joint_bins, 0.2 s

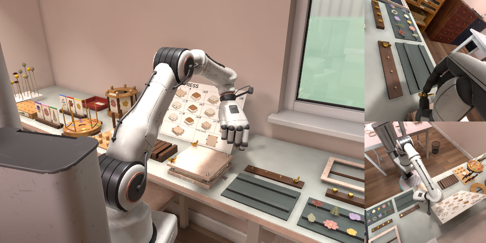R joints 13 44 69 -63 118 104, 598 -233 102, -1 0 -100, -90 -45 0, 3, tips 24 48 154, 26 81 156, 9 64 89, -14 60 80, -31 59 72. Torso joints 477. Base. Camera -449 -326 664, 88 27 -39, 29 -96 -2

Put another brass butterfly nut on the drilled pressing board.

120 128 129 131 130 135 0 128 128 128 128 128 128 128 128 128 128 128 128 128 128 128 128 128 128 128
